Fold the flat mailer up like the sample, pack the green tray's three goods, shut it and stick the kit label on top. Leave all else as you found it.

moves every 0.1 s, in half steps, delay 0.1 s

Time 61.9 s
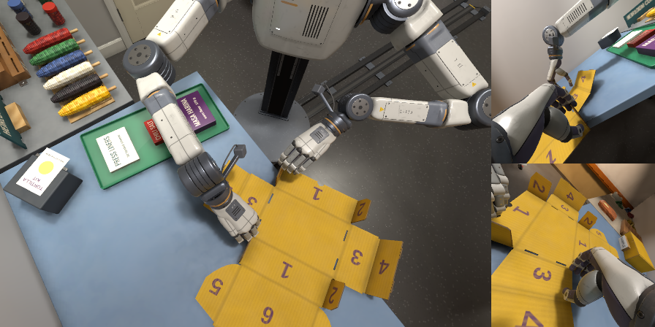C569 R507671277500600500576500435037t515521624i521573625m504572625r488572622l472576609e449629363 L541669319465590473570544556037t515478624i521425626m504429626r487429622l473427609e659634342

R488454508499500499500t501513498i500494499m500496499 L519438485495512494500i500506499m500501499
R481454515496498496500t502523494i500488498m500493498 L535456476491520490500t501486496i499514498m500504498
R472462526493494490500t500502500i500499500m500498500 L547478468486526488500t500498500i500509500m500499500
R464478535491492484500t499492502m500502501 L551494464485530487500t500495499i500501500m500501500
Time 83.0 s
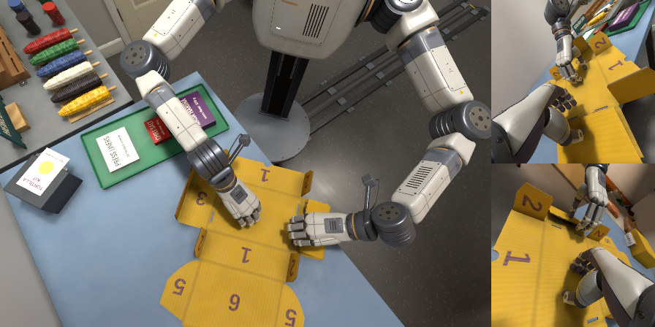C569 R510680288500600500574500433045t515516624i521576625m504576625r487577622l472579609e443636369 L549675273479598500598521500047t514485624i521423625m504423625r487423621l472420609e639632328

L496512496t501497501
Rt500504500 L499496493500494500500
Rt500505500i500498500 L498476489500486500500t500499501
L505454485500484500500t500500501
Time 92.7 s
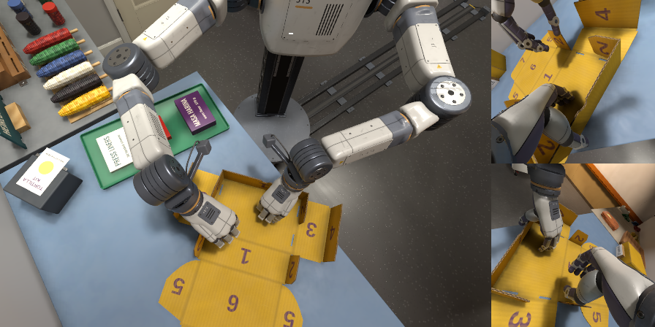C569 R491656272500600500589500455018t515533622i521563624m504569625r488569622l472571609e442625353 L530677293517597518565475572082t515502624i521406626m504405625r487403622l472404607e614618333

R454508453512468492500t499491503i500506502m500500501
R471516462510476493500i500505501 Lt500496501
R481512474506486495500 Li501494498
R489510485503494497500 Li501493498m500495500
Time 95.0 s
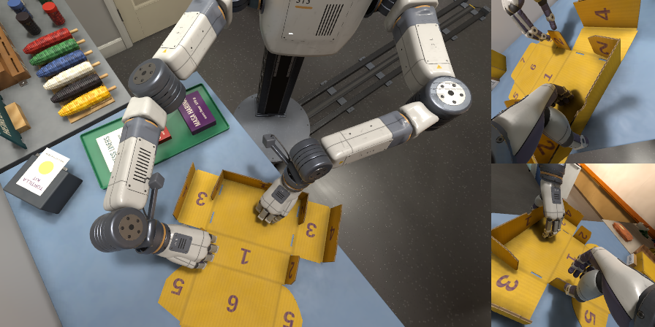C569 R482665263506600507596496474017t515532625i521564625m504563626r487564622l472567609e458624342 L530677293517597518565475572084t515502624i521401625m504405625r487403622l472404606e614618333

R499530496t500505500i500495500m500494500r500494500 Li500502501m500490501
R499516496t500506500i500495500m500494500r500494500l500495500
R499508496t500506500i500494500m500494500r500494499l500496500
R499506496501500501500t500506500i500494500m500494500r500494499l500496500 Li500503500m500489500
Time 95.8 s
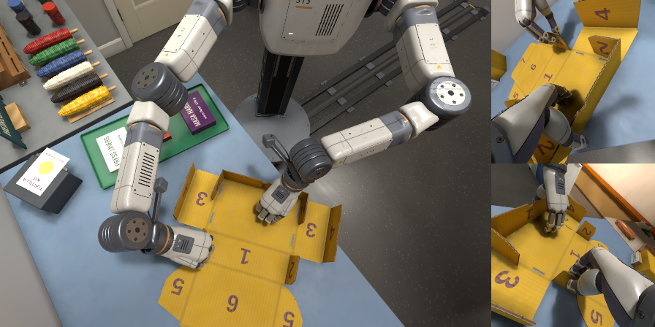C569 R482669263505600507596497474000t515538625i521554626m504553626r487553622l472554609e458626342 L530677293517597518565475572084t515503624i521403625m504405625r487403622l472404606e614618333

R500504497497500500500t502522491i499492496m500494497 Lm500488500
R501502501493498501500m500493496r501497499e469504520 Lm500488500
R500500508483496502500i499491496r501496498l500499500 Lt500496501i500499500
R504496516474494504500t503519492r501495498 Lm500487500
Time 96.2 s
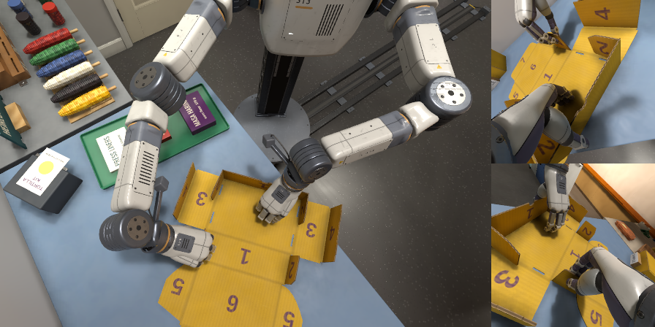C569 R482669264505600505597497474000t514541624i521554625m504554626r487554622l472551609e456626344 L530677293517597518565475572084t515504624i521405625m504405625r487403622l472404606e614618333

R505496523467492506500i500491497r501496498
R506498524463492507500
R507500526461492508500 Lt500495500
R507502526461492508500
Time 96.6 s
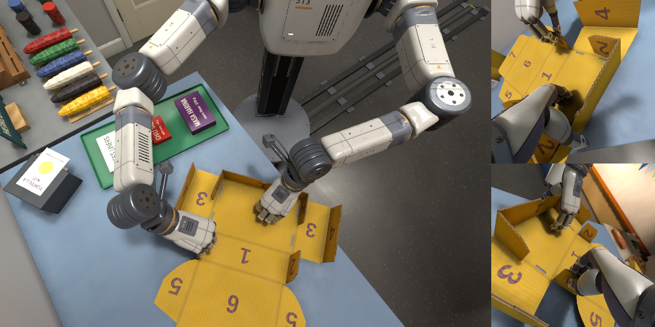C569 R483668267501599484598496480000t514541624i521554625m503553626r488553621l473550609e442630354 L530677293517597518565475572085t515504625i521404625m504404625r487403622l472404606e614618333

R509504527461492508500 Li500499500m500487499
R507506526462492505500i499490496r500498499e452506563 Lm499486499
R507508526460492504500
R506510527460492501500
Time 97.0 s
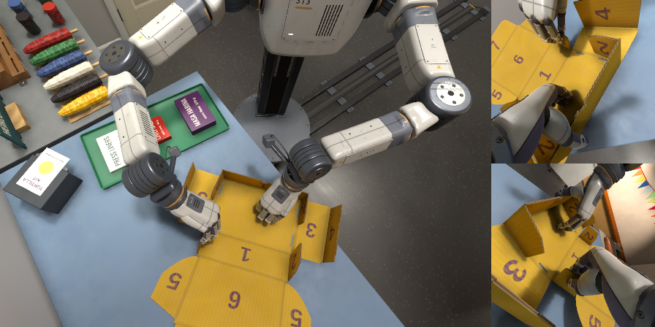C569 R484668272497589455599497487000t514541624i521554625m503553626r488552621l473550609e430633369 L530677293517597518565475572081t515501624i521404625m504405625r487403622l472404606e614618333

R507514529460492501500
R506516527460492501500 Lt499499500m500485499
R507520529463490498500 Lt499500500i500498500
R507524529469488496500 Lt499500501
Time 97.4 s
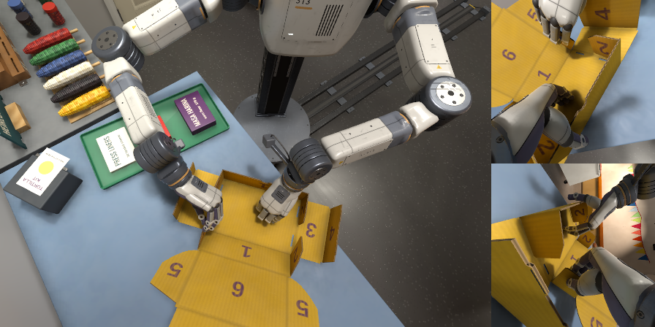C569 R485669277498573432600495493000t514541624i521554625m503553626r488552621l473550609e423635381 L530677293517597518565475572082t515501624i521404625m504404625r487403622l472404606e614618333

R507528529479490495500 Lt499500501
R509532527493492495500
R509538522500498500500 Lm500487500
R511544515504506504500 Lt500498501i500499500m500495501r500504500l500503501
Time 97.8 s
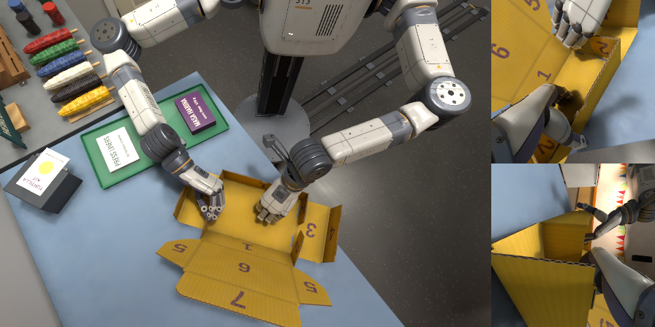C569 R487671281504563423600492499000t513540624i521554625m503553625r488553621l472550609e421636387 L530677293517597518565475572087t515504625i521404626m504401624r487403622l472404606e614618333

R509544510504510507500m501494498r500499500l503498499 Lt500493501i500503500m500503501r500505500
R506536503505508506500 Lt500488501i500507501m500508501
Lt501479501i500510501m501510501
R500526497 Lt500481501i500508501
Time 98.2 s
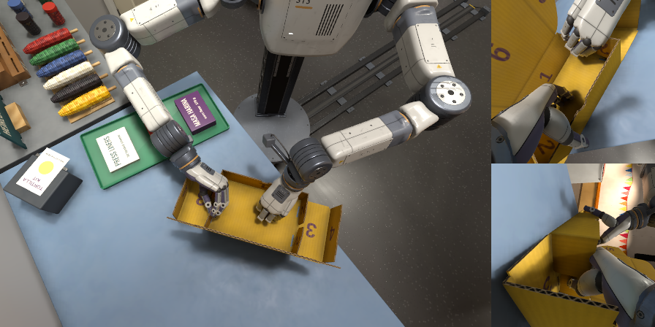C569 R488676284498564423600496494000t513541624i521555626m504553626r488552621l472551609e421635388 L530677293517597518565476572082t515500625i521407626m503399624r487408622l473410609e614618333

R499524496501500501500t506519493i499488495 Lt500489501i500503500
Lt500498501i500501501m500501501
Lt500503500i500499500m500498500
L503522497t500505500i500498500m500497500
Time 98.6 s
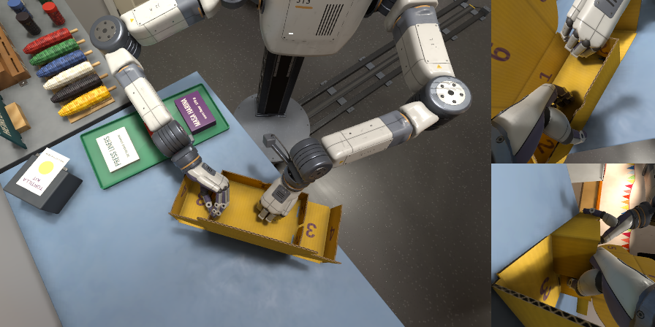C569 R488676284497565424600496494000t513541624i520555626m504553626r488552621l472551609e421635388 L530677293516597518565475572071t516494626i521409626m504407625r487408622l473410609e614618333

L504514499504502496500t499505500i500497499
L506502500503504497500i500496499m500497500
L506486500501504499500t500502499
R497522497t504520492i500489496r500499499l500499500 L507466502497504503500t500502500i500498500
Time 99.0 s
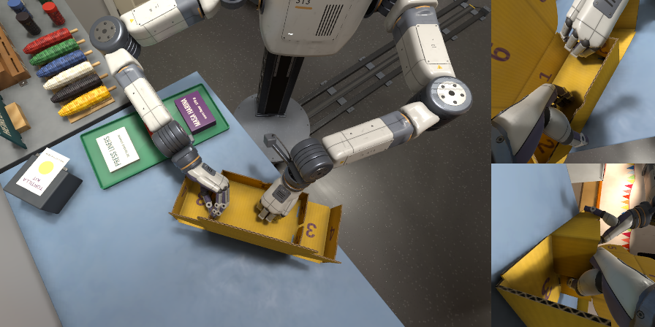C569 R489676284498565424600496494000t513541624i520555626m504553626r488552621l472551609e421635388 L531677294517597518566475571081t515501625i521406626m504404625r487408622l473410609e616617333

L507440505487504512500t500504499i500496500m500497500r500496500l499493498e542466502
L505422506478502520500t500509499i500492500m500493500r500489500l499489495
L504410504475500526500t500510498m500491500
L503410497476502524500i500493499m500493500r500489500l499491495
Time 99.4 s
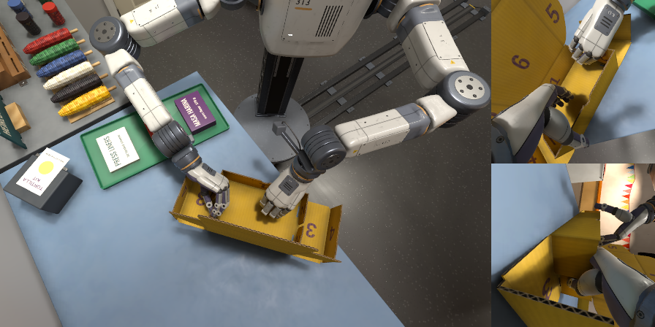C569 R489676284498565424600496493000t513541624i521556626m504553626r487552621l472551610e421636388 L532666294510599509569486571089t515504625i521401625m504401625r487404622l473405607e623612333

L508418479481508520500m500496500
L512436465485518516500
L523468460494526508500
L531492463500534503500e525508507
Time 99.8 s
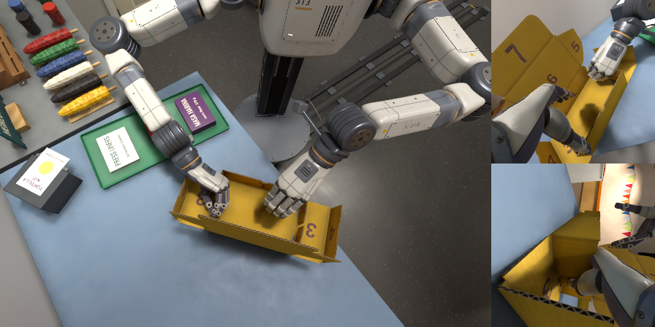C569 R489676284498565424600496493000t513541624i521556626m504553626r487552621l472551610e421636388 L533648290494600494575508566096t515512623i521396625m504394625r487393622l472396602e633609336

Re500498500 L536504465501538501500
L536506465500538500500
L537506466500538500500
L537506466500538500500t500489502i500507501m500507500r501507500l501505503
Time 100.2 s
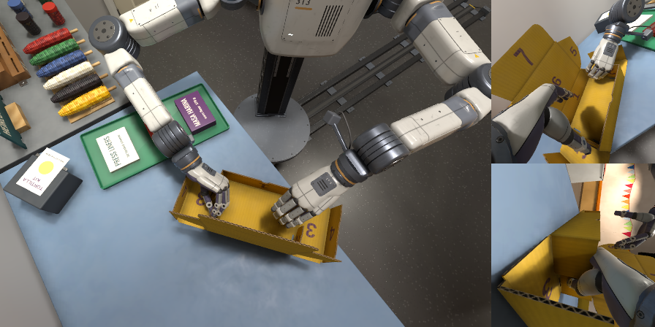C569 R489676284497565424600496493000t513541624i521556626m504553626r487552621l472551610e421635387 L541648284492600496589509545096t515512623i521396625m504394625r487393622l472396602e636613336

L536506465500538500500t500484502i500512501m500512500r501512500l501508505
L536506465500538500500t500485501m500512500r500511500
L536506465500538500500t500490500m500512500r500511500
L538508468500538500500t500492499i500506499m500512500r500511500l500507503
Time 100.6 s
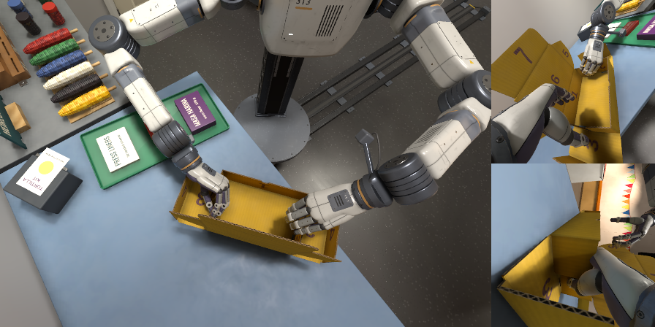C569 R489676284497565424600496493000t513541624i521556626m504553626r487552621l472551610e421635387 L548649278491600498597509521075t515497625i521408626m504406625r488404622l473403606e634617336

L547514468500538503500t500488500i500509500m500512500r500511500l500508503
L559520470500536506500t500488500i500510500m500512500r500511500l500509502
L575532472501532507500t500489500i500510500m500512500r500512500l500511501
L579536480501524510500t500491500i500510500m500512500r500512500l500512500
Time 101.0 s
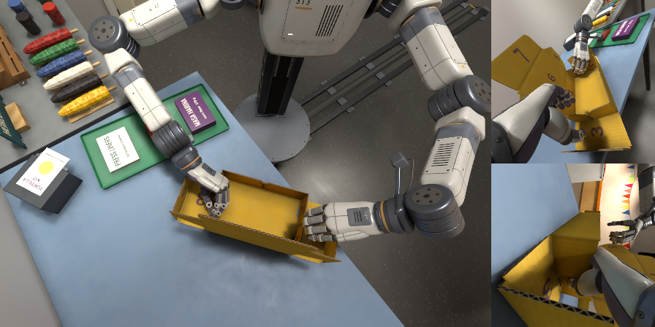C569 R488676284497565424600496493000t513541624i521556626m504553626r487552621l472551610e421635387 L557651273489599500599511499054t515486625i521416626m504418625r488416622l473411609e630619335

L563532486500516508500t500492500i500512500m500505500r500511500l500512500e514510503
L540522491500510506500t500498500i500506500m500505500r500505500l500510500
L516510494501506501500t500497500i500506500m500503500r500504500l500505500
Lt500497499i500503499l500503500
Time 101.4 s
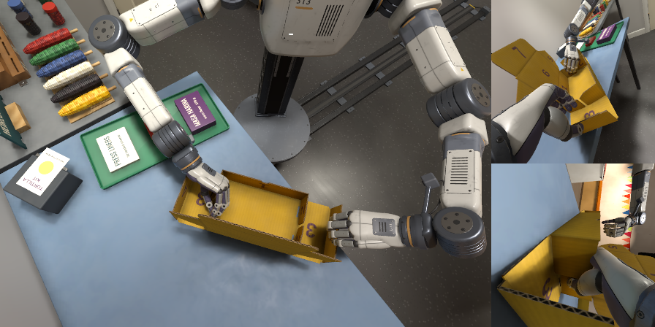C569 R489676284497565424600496493000t513541624i521556626m504553626r487552621l472551610e421634387 L570656271483598502597517485033t515477625i520429626m504429626r488430622l473427609e632622336

Lt501489497i500507498m500504499
Lt500497499i500503499m500502499
Lt500501501i501499501m499500500
hold
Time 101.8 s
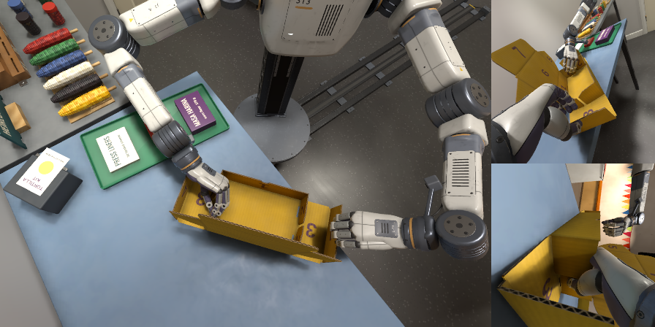C569 R489676284497565424600496493000t513542624i521556626m504553626r487552621l472551610e421634387 L570656271483598503597517485024t515472623i521433625m504433625r488431622l473428609e631622336

Lm500499501
L497504494t500501500
hold
L497504494
hold
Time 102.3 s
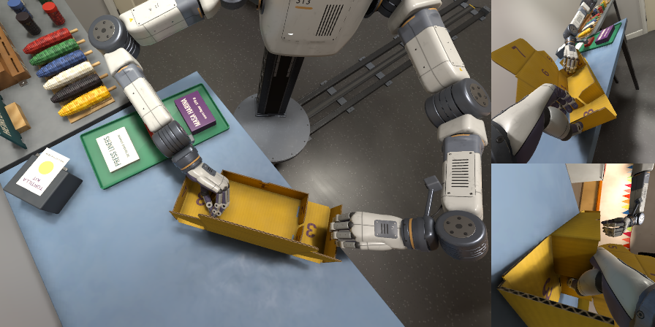C569 R489676284497565424600496493000t513542624i521556626m504553626r487552621l472551610e421634387 L570657270483598503597517485028t515474625i521431626m504432626r488431622l473428609e631622335

hold
hold
R497520497496500501500 L497522497t500495500i500507500m500506500r500505500l500505500
R497520494493500504500 L497544497
R497518494490498504500 L497570497500502500500t500495500i500508499m500506499r500506500
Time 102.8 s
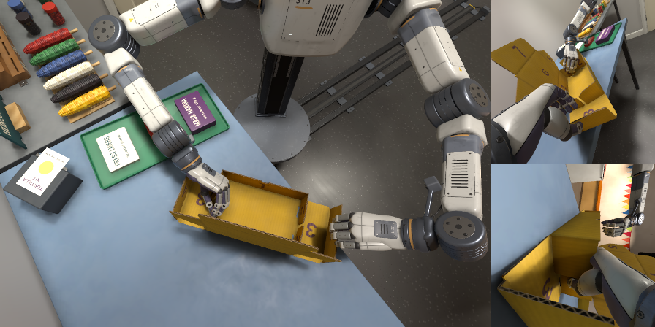C569 R488676284497565424600496493000t513542624i521556626m504553626r487552621l472551610e421634388 L570659270483598503597517485023t515473624i521434626m504435626r488434622l473431609e630623336

R499518493487498504500 L497578500t500496500i500508499m500506499r500506500l500505500
R499518493487500504500 L496572498t500496500i500507500m500506500r500506500l500505500
R497518494488500505500 L496556498t500496500r500506500l500505500
L497534497t500496500i499505500m500505500r500506500l500505500
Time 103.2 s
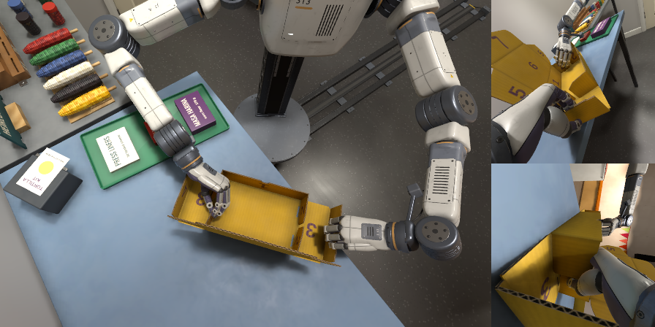C569 R489675284496561421600497493000t514542624i521556626m504553626r487552621l472551610e421635388 L569672270483598503597518484010t515467624i522443626m504442625r488441622l473437609e629630336

R496520496 L499518499t500495500i500506500m500505500r500506500l500505500
Lt500495500m500505500r500506500l500505500
L500506497t500497500m500504500r500502499l500505500
Lt501486495i499508497m500503498r500504498l500509500
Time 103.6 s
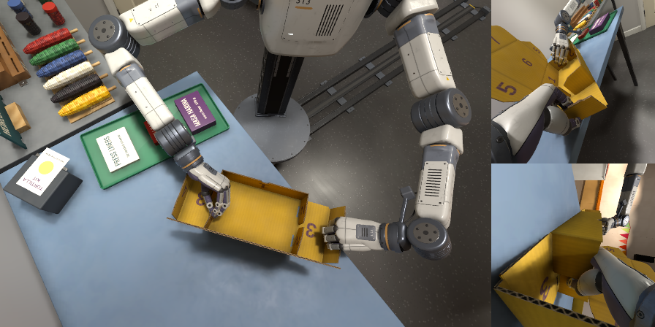C569 R489675283496560420600498493000t514542624i521556626m504553626r487552621l472551610e421635388 L569675271483598503597518484001t515464625i522449626m504447626r487446623l473443609e629631337

Lt503472487i498514493m500506496r501505498
L497500497t505462479i498519489m501508494r501506498
L494492497i498518490l501503499
L489476499500500497500t506462479i499519491m501509496l502504498
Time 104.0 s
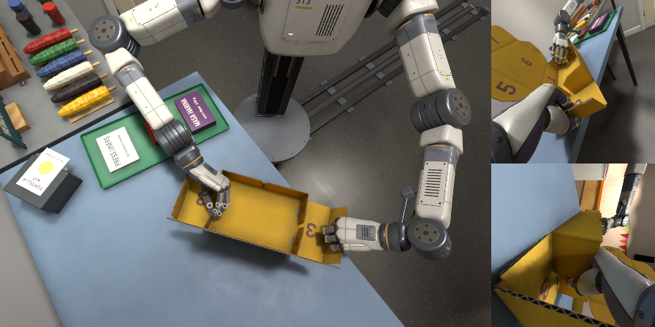C569 R489675283496560420600498493000t514542624i521556626m504553626r487552621l472551610e421635388 L570675271483598503597517483000t515463624i520451624m505449624r488448622l472448610e629631337

L482462501500500492500m500508496
L469450504498500486500e493462490
L459448505498500483500e485456489
L459456505498500486500e482460489
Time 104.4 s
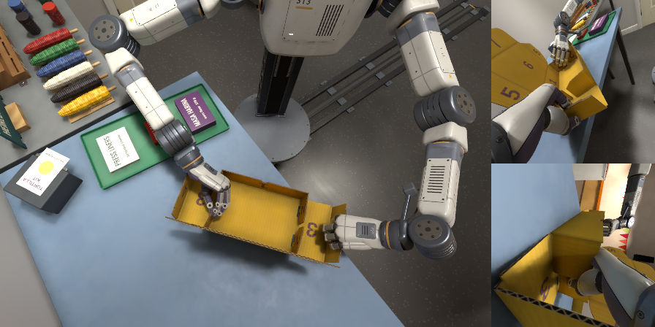C569 R489675283496560420600498493000t514542624i521556626m504553626r487552621l472551609e421635388 L567669271488599502598512482000t515463624i520452625m505450624r488448622l472447610e628627336

L464472503500500492500t504470487i499513494m500505498r500504498l501504499e480474493
L486494497502496509500t501489497i500505498m500502499r500501499l500502500e501508501
L506512492506494527500t500501500i500499500m500499500r500499500l500499500e521532508
L513524491508492539500t500503500i498497500m500497500r500497500l499497500
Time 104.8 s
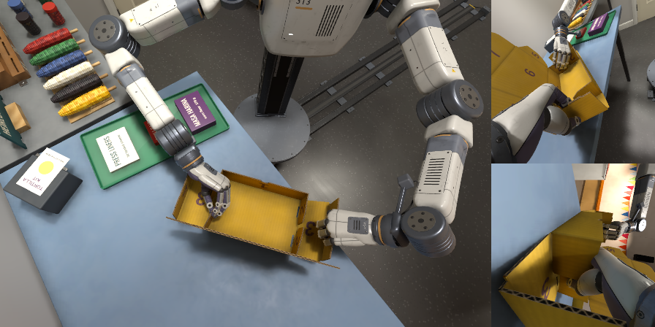C569 R489675283496560420600498493000t514542624i521556626m504553626r487552620l472551610e421635388 L562662272494600501598507481000t515464625i523452625m505450625r487448622l473446611e626622334

L506524492508492541500t500503499i498494500m500494500r500495500l499496499
R496520496 L499522496508492541500t500513499i499482501m500487500r500483500l500479499
L499520499506494543500t500524498i499472502m500477501r501478500l501471497
L499522499505496541500t501537496i500467501m499465501r500465500l504462494
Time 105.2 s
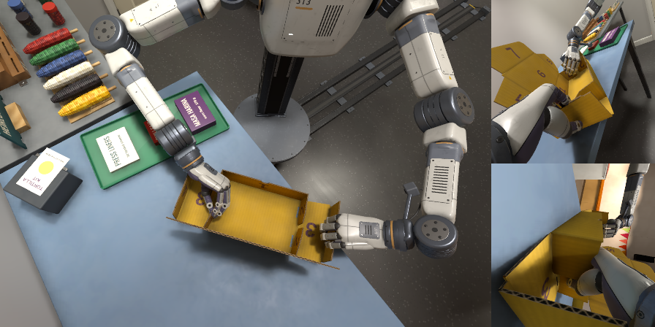C569 R489675283495560420600498493000t514542624i521556626m504553626r487552620l472551610e421635388 L563666271464593505592536488020t515476625i520441625m505441624r487437622l472433611e631634338

L501524499505498538500t502544494i501464500m499462501r500468501l501472494
L500528500505498536500t500523498m499472500r500477500
L497528500504500531500t500504500m500484499r500489499l499496498
L490522501503500521500t499494502i500493498m500494499r500492499l499497499
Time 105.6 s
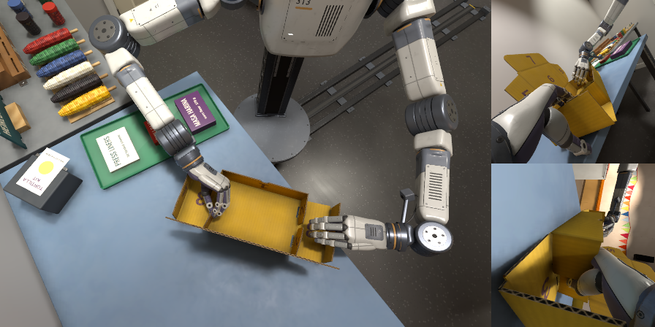C569 R489675283495560420600498493000t514542624i521556626m504553626r487552620l472551610e421635388 L563670272441580507580560490096t516517621i521401626m504400626r488402623l473399604e629643340

L481510503502500511500i500496499
L479496503l499499500
L480484502l499499500
L484470501501500501500
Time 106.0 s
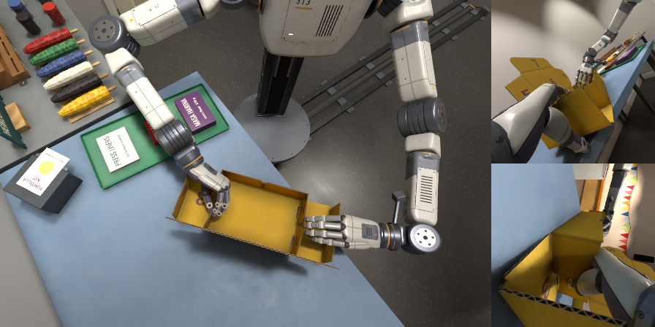C569 R489675283495560420600498493000t514542624i521556626m504553626r487552620l472551610e421635388 L559671273435575508575566491096t515511623i521396625m504396625r488395622l472398603e628645341

L484460501e513488499
L479456503t500498501e513486496
L474456504e509488498
Rt502519492 L470462506500500503500t500496501e504494499
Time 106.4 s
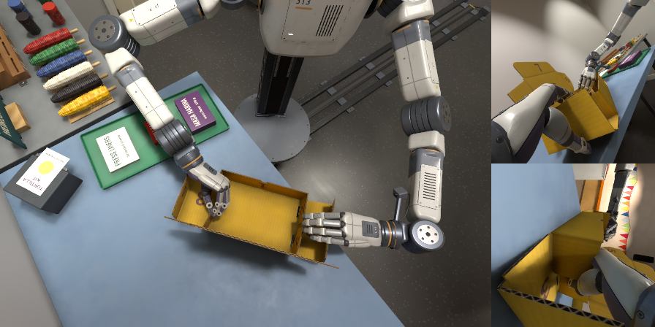C569 R489675283496560420600498493000t514542624i521556626m504552626r487552620l472551609e421635388 L557664274434575508574566491096t515513623i521397625m504396625r488395622l472398603e630643340

L466468507500500506500t500498501i500501500m500501500r500504500l500502501
L463478510502500509500t500491503i500504501m500503501r500507500l501504502
L461486508502500509500t500481504i500508502m500506501r500506500
L464496508502500509500t501468505i500514503m500509501
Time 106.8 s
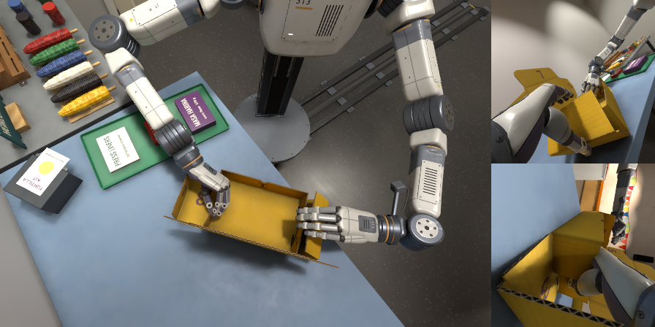C569 R489675283496560420600498493000t514542624i521556626m504552626r487551620l472550609e421635388 L550656276431572508572569491096t514511623i521399626m504398625r488400622l472402605e629643340

L467504506501500507500t501467503i500515503m500508500
L473508506t501477501i500510502
L480508502t500494500i500501500m499500500
L489510499t500500499i500500498m500502499r500506500l500504502
